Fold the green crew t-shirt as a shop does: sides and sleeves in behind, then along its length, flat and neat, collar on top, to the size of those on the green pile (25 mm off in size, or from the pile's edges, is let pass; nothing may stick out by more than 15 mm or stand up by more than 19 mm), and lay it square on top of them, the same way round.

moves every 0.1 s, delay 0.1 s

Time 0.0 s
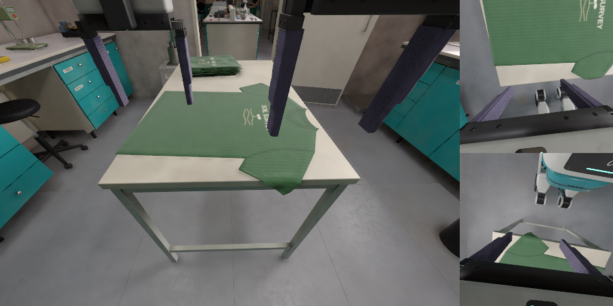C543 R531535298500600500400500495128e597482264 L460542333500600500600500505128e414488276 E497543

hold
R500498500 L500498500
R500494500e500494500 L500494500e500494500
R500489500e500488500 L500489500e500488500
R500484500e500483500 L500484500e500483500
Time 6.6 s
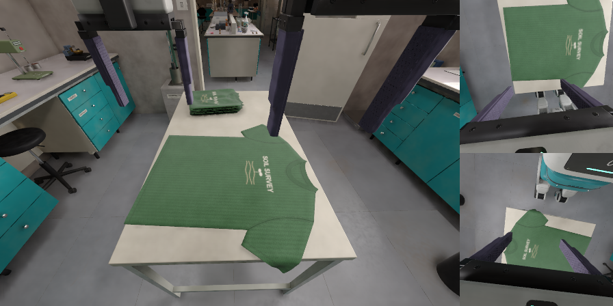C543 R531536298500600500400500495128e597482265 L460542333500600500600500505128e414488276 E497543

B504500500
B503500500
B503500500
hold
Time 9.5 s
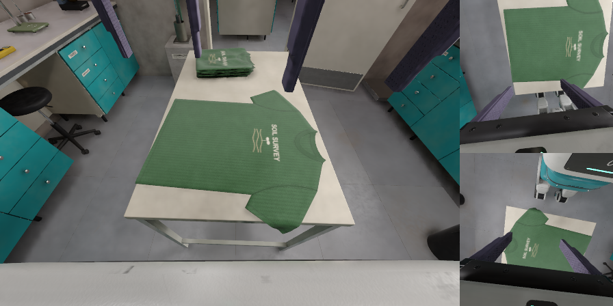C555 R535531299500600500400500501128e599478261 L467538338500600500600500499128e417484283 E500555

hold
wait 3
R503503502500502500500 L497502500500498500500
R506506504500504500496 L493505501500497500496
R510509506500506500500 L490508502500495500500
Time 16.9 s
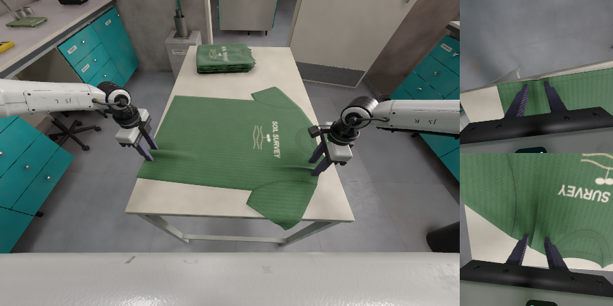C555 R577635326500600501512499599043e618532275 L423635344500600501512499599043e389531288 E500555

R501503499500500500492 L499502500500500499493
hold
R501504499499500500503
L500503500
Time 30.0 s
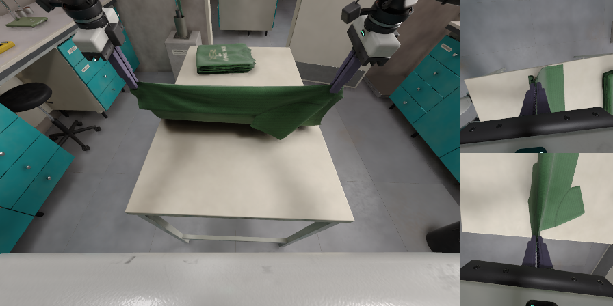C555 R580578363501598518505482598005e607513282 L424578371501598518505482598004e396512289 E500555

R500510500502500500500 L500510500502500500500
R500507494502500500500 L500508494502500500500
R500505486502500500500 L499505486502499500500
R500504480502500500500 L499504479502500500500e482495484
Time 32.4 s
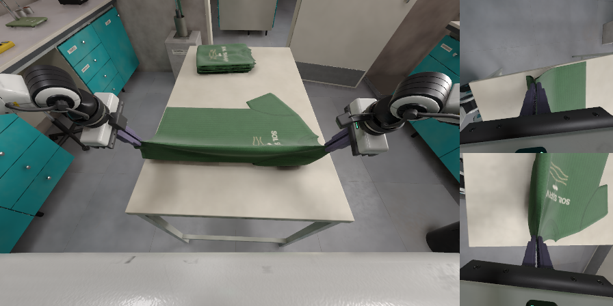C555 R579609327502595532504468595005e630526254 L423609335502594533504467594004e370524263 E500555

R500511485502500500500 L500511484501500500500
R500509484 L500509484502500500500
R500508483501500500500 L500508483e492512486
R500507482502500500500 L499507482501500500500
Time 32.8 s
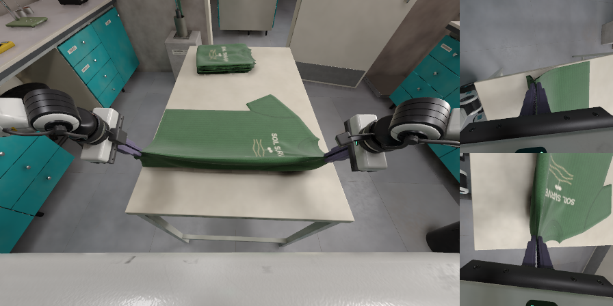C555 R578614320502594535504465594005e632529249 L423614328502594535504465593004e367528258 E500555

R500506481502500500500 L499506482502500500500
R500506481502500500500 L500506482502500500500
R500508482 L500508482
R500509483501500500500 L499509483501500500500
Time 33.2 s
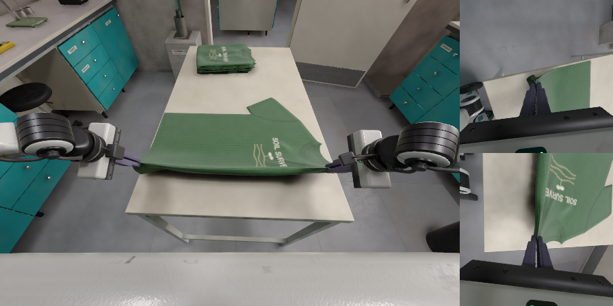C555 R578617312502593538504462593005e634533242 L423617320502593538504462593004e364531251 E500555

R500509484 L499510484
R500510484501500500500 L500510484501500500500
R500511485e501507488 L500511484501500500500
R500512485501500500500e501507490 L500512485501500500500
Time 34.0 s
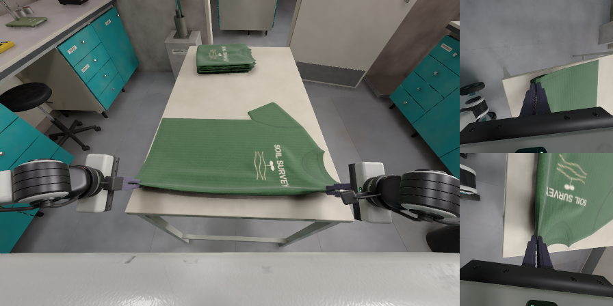C555 R578627298502591540504459591005e635537233 L422627306502591541505459591004e362536242 E500555

R500513489501500500500e499503497 L500513488
R500511491501500500500e500502497 L499511491
R500508493e500502498 L500508494
R500506495 L500506495501500500500e501504498
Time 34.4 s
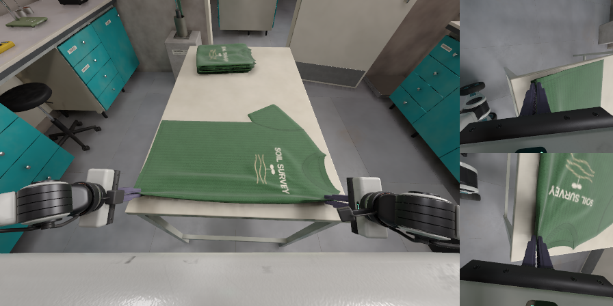C555 R578632294502591542504458591005e635538232 L422632301503591542504458591004e361538241 E500555

R500504497 Le501504497
R500501499 L500501499
hold
hold
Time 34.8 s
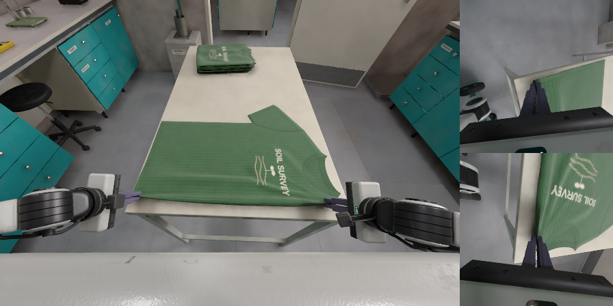C555 R578633293502591542504458591005e635538232 L422633300503590543504457590004e361539240 E500555

hold
hold
R500500500501500500521 L500500500500500500522
hold
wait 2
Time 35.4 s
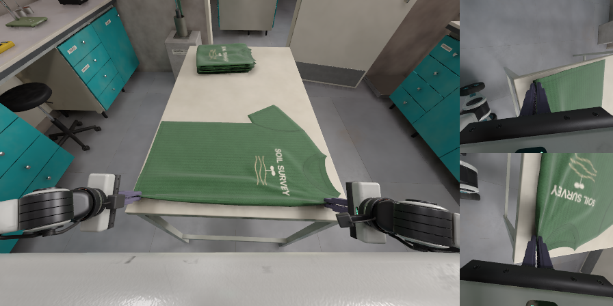C555 R578633293502590543504457590005e635538232 L422633300503590543504457590013e361539240 E500555

hold
hold
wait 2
R501498500 L500498499
R501497500499500500503 L500495498500500500503
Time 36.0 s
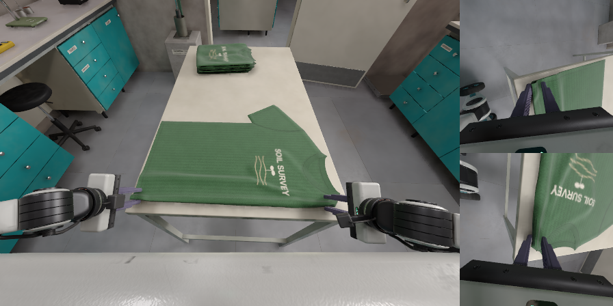C555 R578633293502590543504457590026e636538232 L422633300503590543504457590026e361539240 E500555

L500491498
R500499500 L500489498
L500493498
hold
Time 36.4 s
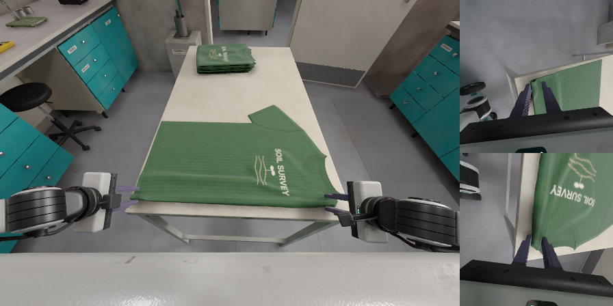C555 R578632293502591542504458591029e636538231 L422629299503590543504457590029e361538237 E500555

L500500500
hold
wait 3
R500498500499500500500 L500499500498500501500
R500496499497500500503 L500497500497500501500
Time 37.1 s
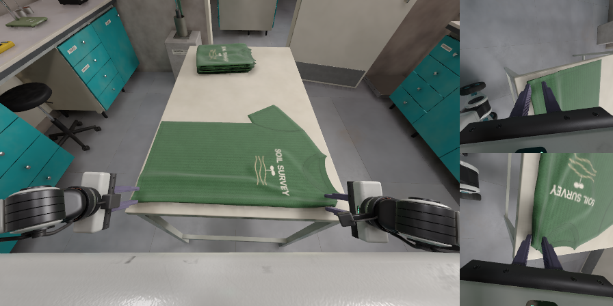C555 R578632293502591541504459591029e636538231 L422629299502591542504458591029e361538237 E500555

R500494500495500500500 L500496500495499500500
R500492500494500500504 L499494501493499500504
R500490500492500501500 L500493502491500501500
R500489501490500501506 L500492504489500501507
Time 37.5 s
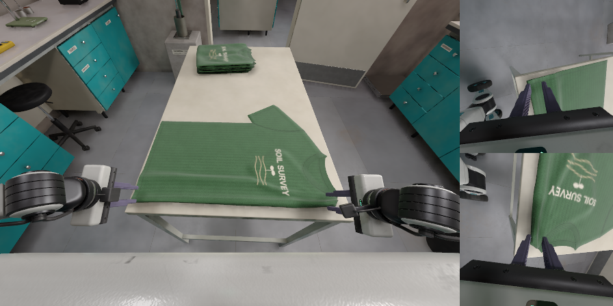C555 R578628292501595532504468594033e636537232 L422627300501595532504468595029e361537241 E500555

R500490504490500500500 L500493506490500500500
R499490507492500500505 L500493508492500500507
R498490513494500500500 L501492514493500501500
R499491518495500500504 L501492520495500501505
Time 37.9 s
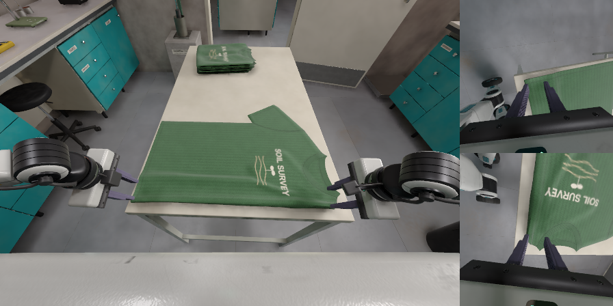C555 R578624296501598520505480598042e635536239 L423623304500598519504481598040e363535249 E500555

R500492525495500500500 L501493525496500500500
R499492529495500500505 L502494528496500500504
R499493532496500500500 L502494531495500500500
R500495534496500500504 L502495533495500500505
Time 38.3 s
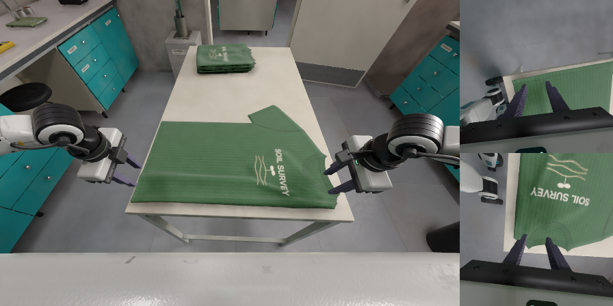C555 R578620308501599513505487599051e632535251 L423620316500599512504488599049e368534261 E500555

R499495535496500500500 L501496534496500500500
R499496535496500500500e486495531 L501497534496500500500e516496528
R499498533497500500500e485495526 L501499532497500500500e518496525
R500501532498500500500e486499524 L501501531498500501500
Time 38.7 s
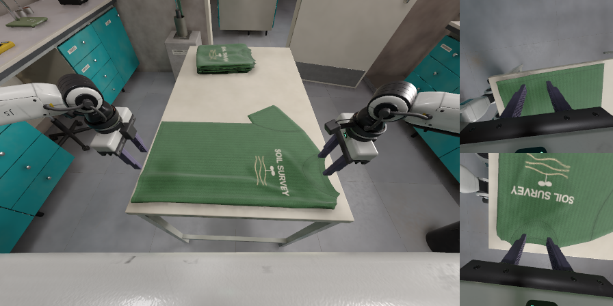C555 R577619323500600506505494600055e625534264 L424619331500600505504495600054e375533273 E500555

R500503531498500500500e485501523 L501503531499500501500
R499505531499500500503 L501505531499500500500
R499508531499500500500 L500508531499500500500
R499510532 L500510532
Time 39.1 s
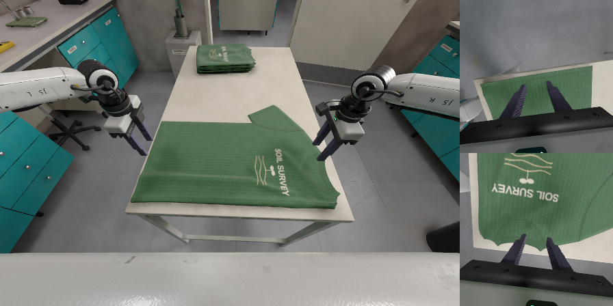C555 R577621337500600502505498600055e618535275 L425621345500600502504498600054e384534283 E500555

R500511532500500500500 L501511532500500500500
R500512530499500500500 L501513531499500500500
R500512527 L500512527
R499511522500500500500 L500510522500500500500
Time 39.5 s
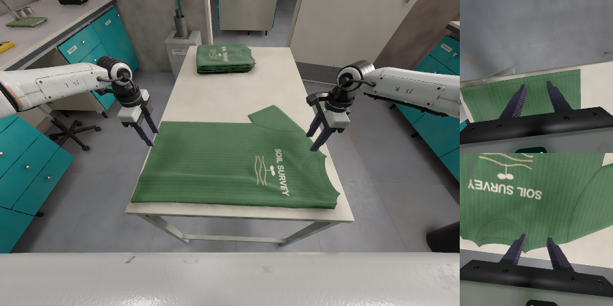C555 R577626350500600500505500600058e608538285 L425627358500600500504500600054e396539292 E500555

R500508516 L500508516
R500505511 L500505511
R500502505 L500503505
L500501502
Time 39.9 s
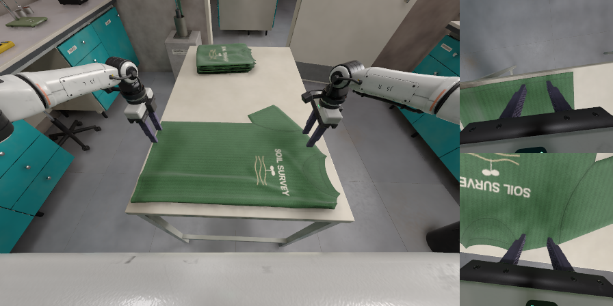C555 R577629356500600500505500600058e604541288 L425629363500600500504500600054e401541295 E500555

R501500500 L500500500500500501500
hold
hold
hold
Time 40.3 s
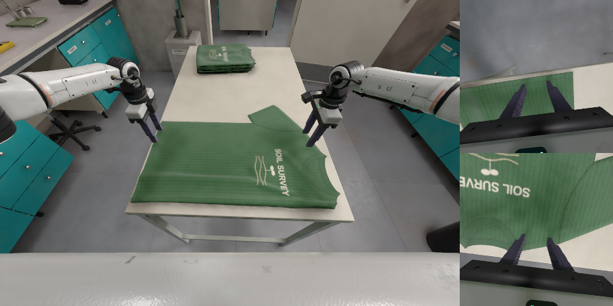C555 R577629356500600501505499600058e604541288 L425629363499600500504500600054e401541295 E500555

hold
R500503500 L500502501
R500508500 L500507501
R500512501499500500500 L500511501
R501514501 L500513501
R500513501 L500512501500500499500
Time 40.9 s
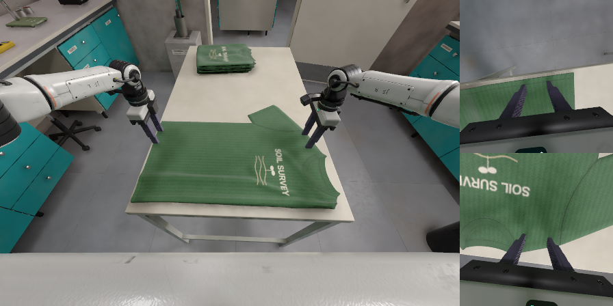C555 R577632356500600500505500600058e603542289 L425632363499600500504500600054e402543295 E500555

R500509500 L500508501
R500503500 L500504501
R501502500500500499497
R501503500
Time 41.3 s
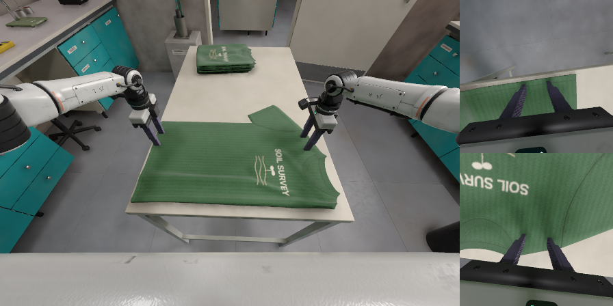C555 R577636356500600500505500600057e601544289 L425636364500600500504500600054e404545296 E500555

L500502500
hold
R500503500 L500503500500501500500
hold
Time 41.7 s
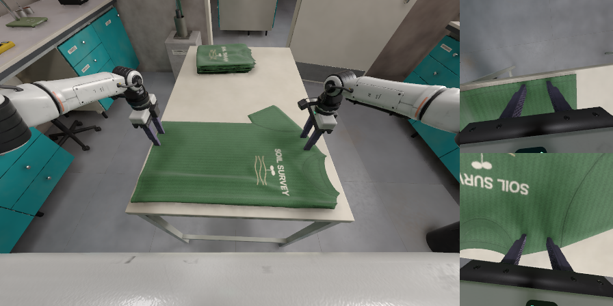C555 R577636356500600500505500600055e601544289 L425636364500600500504500600054e404545296 E500555

L500503500500500500500
R501504500
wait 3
R500503500500500500497 L500504499500500500497
R500504499
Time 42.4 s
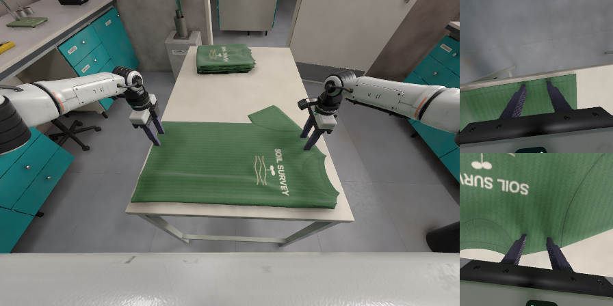C555 R577636356500600500505500600055e601544290 L425636364500600500505500600054e403545296 E500555

R500504498500500501490 L500503498500500500490
R500503497499500501490 L500504497499500500495
R501503497 L500504497499500501490
R501504497 L500504496500500501490
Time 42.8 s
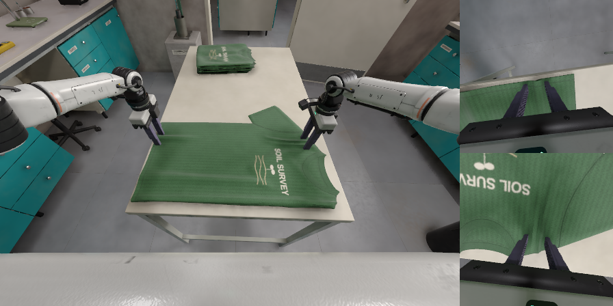C555 R577636356499600500505500600045e602544289 L425636363500600500505500600044e403545296 E500555

R500504496500500499494 L499504496500500500490
R500504496 L499504497499500500490
R501504497499500500497 L500504497499500500494
R501504496 L500504497
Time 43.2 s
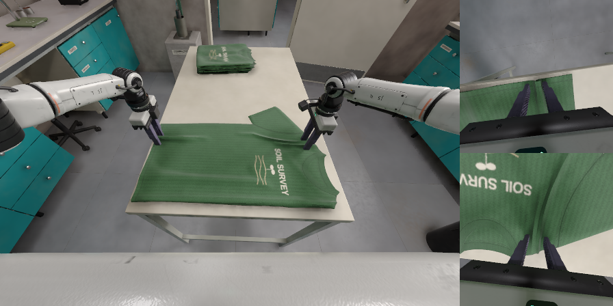C555 R577636355500600500505500600039e603544289 L425636362500600500505500600034e402545295 E500555

R501503496500500500495 L499504497500500500497
R500503496 L499504497
R501504497499500500497 L499504497500500500494
R501504497 L500504496
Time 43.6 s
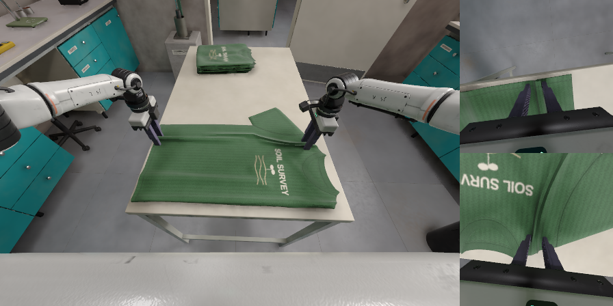C555 R577636354500600500505500600028e604544288 L425636361500600501505499600026e400545294 E500555

R500504497499500499495 L500504497499500500497
R500504496 L499504497
R500504496500500500496 L499504497499500500496
R501504496 L499504496
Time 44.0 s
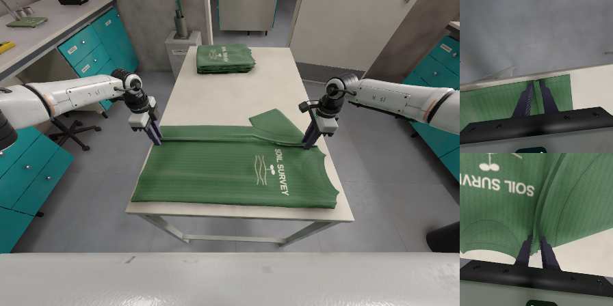C555 R577636353500600500505500600019e605544287 L425636360500600500505500600019e400544294 E500555

R501503497499500500496 L499505496500500500496
R501503496 L499504496
R500504497499500500496 L499504496499500500495
R500504497
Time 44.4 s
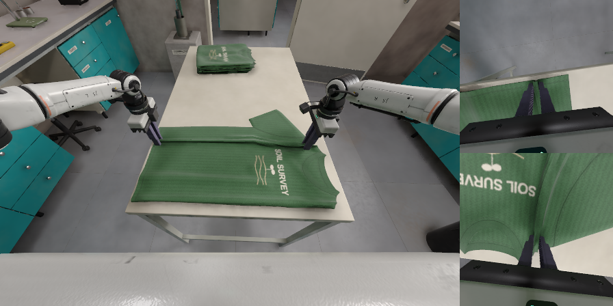C555 R577636352500600500505500600011e605544287 L425636359500600501505499600011e398544293 E500555

R500504496500500500494 L500504497499500500495
R501504495500500500494 L500504495499500500495
R501503495 L499504495
hold
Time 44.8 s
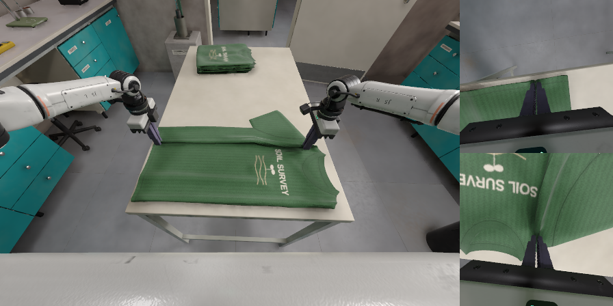C555 R577636351499600501505499600005e607543286 L425636358500600500505500600004e397544293 E500555

hold
R501504499499500499490 L499505498
hold
hold
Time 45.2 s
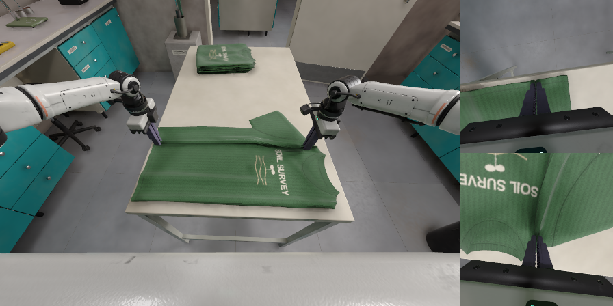C555 R577636350500600501505500600005e607543286 L425636358500600501505499600004e397544293 E500555

R501504499499500500500
L499504498
hold
hold
R501501498 L499502498
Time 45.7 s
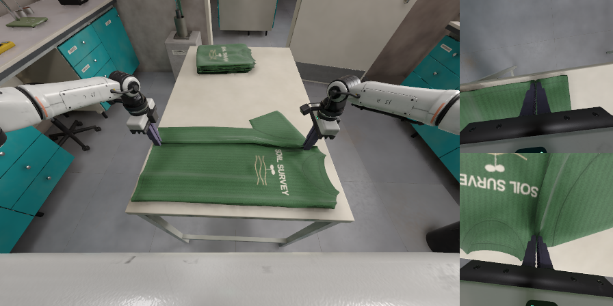C555 R577636350500600500505500600005e607543286 L425636358500600500505500600004e397544292 E500555

R501499497 L499500497
R501496496499500500500 L498496496
R500492495 L498492495499500500500
R500488494499500500500 L499488494498500500500
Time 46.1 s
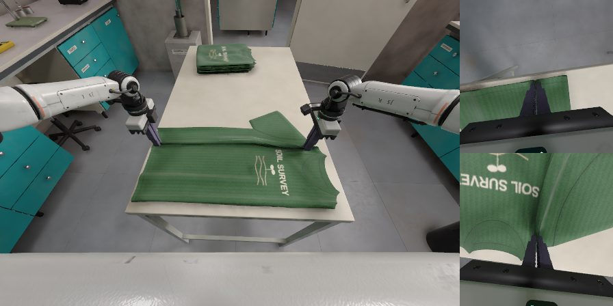C555 R577634348500600499505501600005e608542284 L425635356500600500505500600004e395542291 E500555

R501486493498500499500 L499486492
R501484491498500499500 L499484491498500501500
R500483489498500500500 L499483489
R500483488498500500500 L499483488498500500500
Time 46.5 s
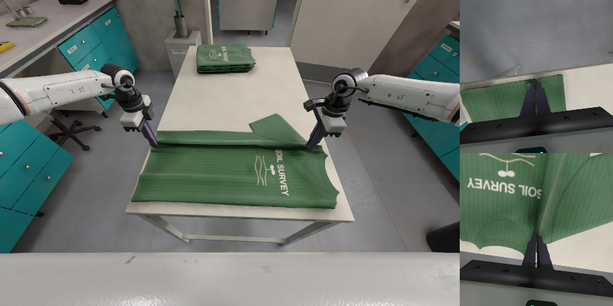C555 R577628345501600498505502600005e611539282 L425628352499600497505503600004e392539289 E500555

R500483487497500500500 L499483487
R500484486 L499484486498500500500
R500484485498500500500 L499484485
R500485484498500500500 L500484485498500500500
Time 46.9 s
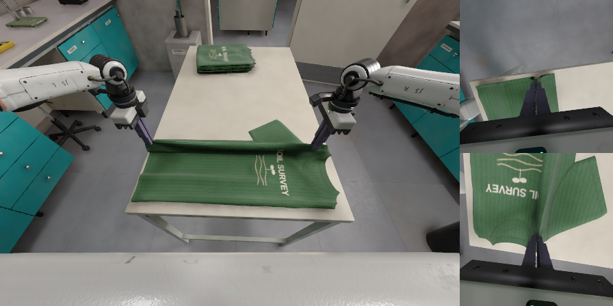C555 R577620339500600495505505600005e615535279 L424621346499600495505505600004e387535286 E500555

R499485484 L500484484498500500500
R499485484498500500500 L500485484498500500500
R500484484 L499485483498500500500
R500485483498500500500 L499486483498500500500
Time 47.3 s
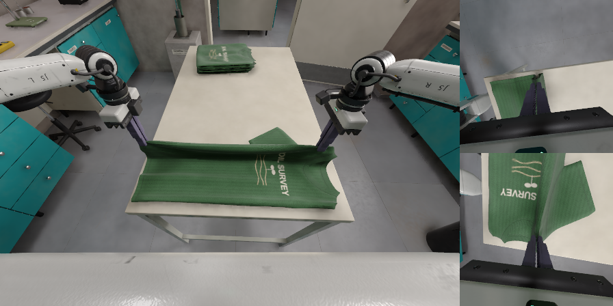C555 R577613332500600493505507600005e618533274 L424613339499600493505507600004e383532282 E500555

R499486483497500500500 L499486483498500500500
R499485483 L499485483498500500500
R499485483498500500500 L499485483498500500500
R500485483 L499485484498500500500
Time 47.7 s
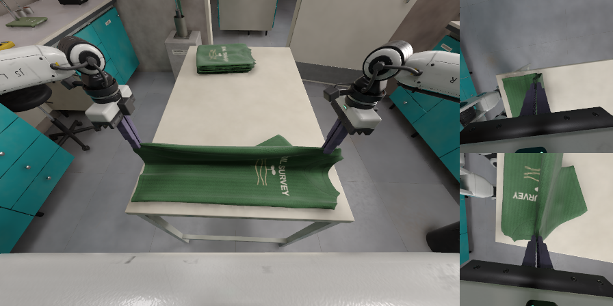C555 R576607324500600491505509599005e622530270 L423607332499600491505509599004e379530277 E500555

R500485483498500500500 L500485484
R499485484 L500485484
R499485484 L499485484499500500500
R500485484499500500500e505493491 L499486483498500500500e495492492
